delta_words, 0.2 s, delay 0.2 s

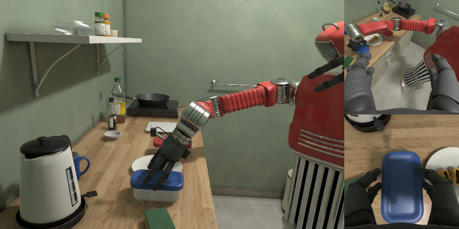R -45 417 750, -52 86 2, 5 0 100, 79, tips 18 -53 148, 18 42 148, -18 54 147, -18 -55 147. L 420 74 663, -33 60 73, 86 -12 49, 126, tips 18 74 147, 18 -74 147, -18 -74 147, -18 74 147. Camera 494, 1 27 96, 100 -4 0

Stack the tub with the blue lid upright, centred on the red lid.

R up 27 away 1 open 10t500500498i500510499m500497500r500503500 L right 0
